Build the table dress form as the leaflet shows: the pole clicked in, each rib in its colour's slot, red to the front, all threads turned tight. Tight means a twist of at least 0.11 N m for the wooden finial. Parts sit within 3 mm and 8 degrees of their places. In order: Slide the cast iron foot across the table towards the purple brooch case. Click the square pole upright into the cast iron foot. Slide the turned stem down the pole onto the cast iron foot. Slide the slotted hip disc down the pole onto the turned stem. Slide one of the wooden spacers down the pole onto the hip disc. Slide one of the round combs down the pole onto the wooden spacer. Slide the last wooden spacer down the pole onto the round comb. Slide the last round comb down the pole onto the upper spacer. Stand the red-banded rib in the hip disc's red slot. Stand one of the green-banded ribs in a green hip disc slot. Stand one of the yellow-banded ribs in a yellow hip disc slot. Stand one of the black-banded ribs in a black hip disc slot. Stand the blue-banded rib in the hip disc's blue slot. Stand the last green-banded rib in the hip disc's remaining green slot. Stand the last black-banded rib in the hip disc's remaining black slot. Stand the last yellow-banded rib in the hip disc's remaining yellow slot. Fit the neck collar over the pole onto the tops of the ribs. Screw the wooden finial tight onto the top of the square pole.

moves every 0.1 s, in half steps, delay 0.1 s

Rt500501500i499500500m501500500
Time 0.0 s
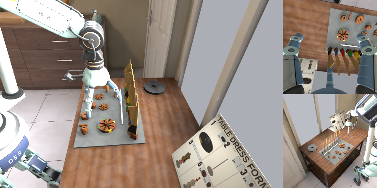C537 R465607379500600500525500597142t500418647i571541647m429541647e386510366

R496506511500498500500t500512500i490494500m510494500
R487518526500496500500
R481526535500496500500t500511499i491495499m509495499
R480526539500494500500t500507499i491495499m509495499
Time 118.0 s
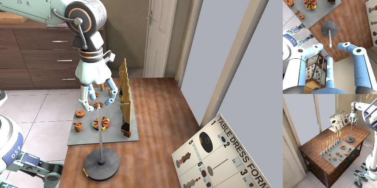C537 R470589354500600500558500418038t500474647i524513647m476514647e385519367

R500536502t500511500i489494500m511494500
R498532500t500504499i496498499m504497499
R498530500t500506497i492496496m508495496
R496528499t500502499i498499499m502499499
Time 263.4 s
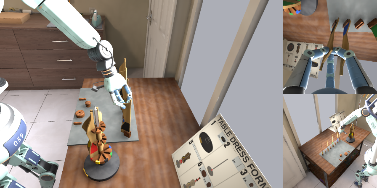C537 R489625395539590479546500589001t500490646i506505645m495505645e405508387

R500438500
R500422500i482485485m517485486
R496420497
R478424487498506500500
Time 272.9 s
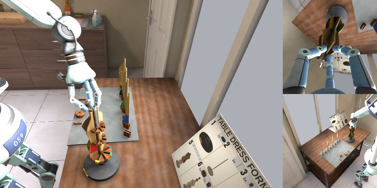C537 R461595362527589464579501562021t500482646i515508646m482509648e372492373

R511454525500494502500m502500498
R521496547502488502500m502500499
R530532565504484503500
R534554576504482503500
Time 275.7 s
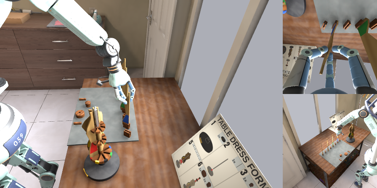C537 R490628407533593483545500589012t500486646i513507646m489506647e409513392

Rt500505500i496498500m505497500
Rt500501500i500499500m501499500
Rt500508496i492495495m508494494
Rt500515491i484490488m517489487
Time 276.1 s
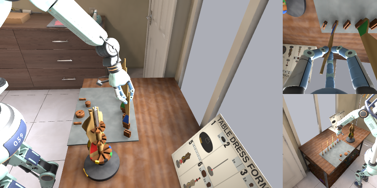C537 R490628407533593483545500589006t500488647i510506646m492506647e409513392

Rt500520488i478487484m522486483
Ri483488487m518486485
hold
Ri482488487m517486486
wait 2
R500466500
R500430500
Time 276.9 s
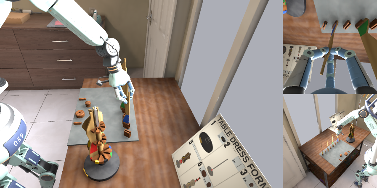C537 R490627407533593483545500589001t500490646i506505644m495505645e408511391

R500414500
R499416496500504500500m516485486
R496430479505526505500m519487485
R492442460511548508500
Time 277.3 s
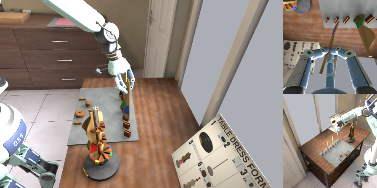C537 R490609406532593483548499588001t500490646i506505644m495505645e401505387

R490450449513560509500
R490452447513564509500
R490450449511564508500
R490450449507564507500
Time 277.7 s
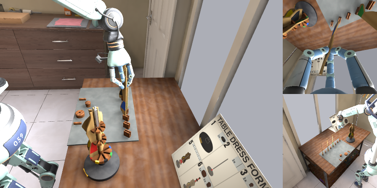C537 R487597395518597481582496557001t500490646i506505644m495505645e399504383

R490452449505564507500
R490450447502566509500
R488450447500564508500
R488452447496564507500
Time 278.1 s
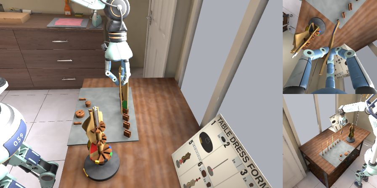C537 R485588385505598479598499517001t500490646i506505644m495505645e400504380

R490452447495566507500
R490452449493564507500
R490450449489564506500
R490450447486564507500
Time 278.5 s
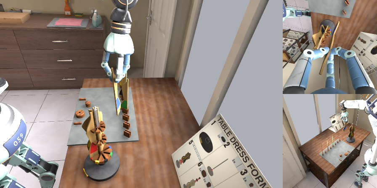C537 R481575372487597478593504462001t500490646i506505644m495505645e404506376

R490454449484562507500
R487458451485560505500
R480478457489540504500
R472498464493520503500
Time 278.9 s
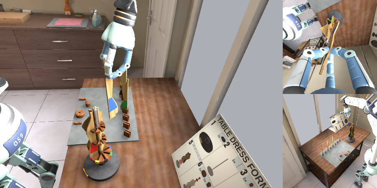C537 R479566362474594477569501428001t500490646i506505644m495505645e408509373

R480504480
hold
hold
hold
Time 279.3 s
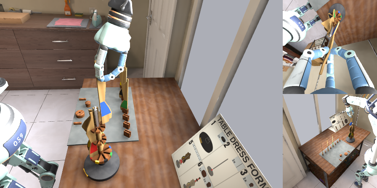C537 R475566357471593477562500422001t500490646i506505644m495505645e406507371

R500502498503506505500
R500504498505512505500
R502504498505508503500
hold
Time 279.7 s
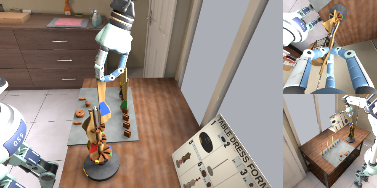C537 R475566357468593480559503419001t500490646i506505644m495505645e408509371

hold
hold
R500502500
R500506498
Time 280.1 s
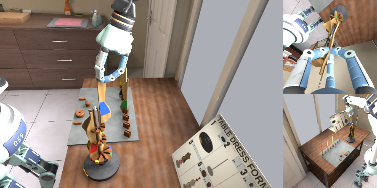C537 R475567357467593482558504419001t500490646i506505644m495505645e409509370

R500514498
R500520500
R500514500
R500506500
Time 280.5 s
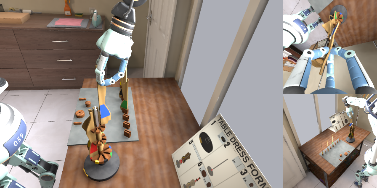C537 R475570357467593482558504419001t500490646i506505644m495505645e409509370

hold
hold
R500526500
R500552500500502500500
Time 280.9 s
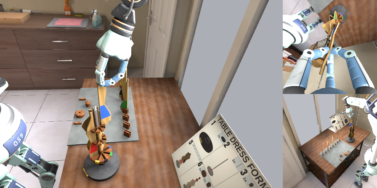C537 R475571357468593482558504419001t500490646i506505644m495505645e409509370

R500562500
R498554500500500498500
R498532500500500498500
R500510500
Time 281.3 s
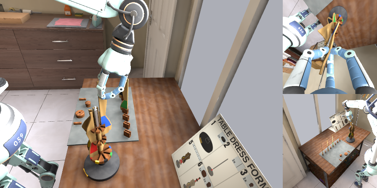C537 R475583357467593482557504418001t500490646i506505644m495505645e410510370

hold
R500500500
hold
R500502500
R500506500
